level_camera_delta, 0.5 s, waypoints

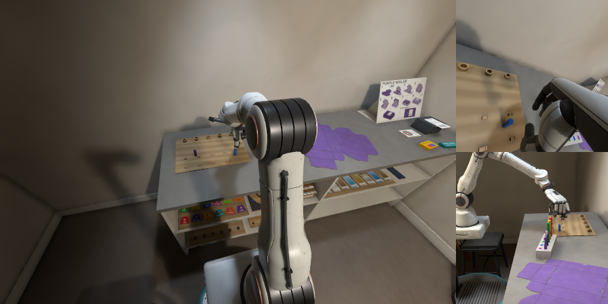R 75 611 720, 9 100 -3, 44 -1 90, 21, tips 24 37 154, 24 96 156, 9 61 105, -14 57 94, -30 55 85. Base. Camera 1519, 0 69 72, 100 0 0

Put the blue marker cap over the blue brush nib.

R471542502499499501501t500501500i500500500m500500500r500500500l501500499 B500500500
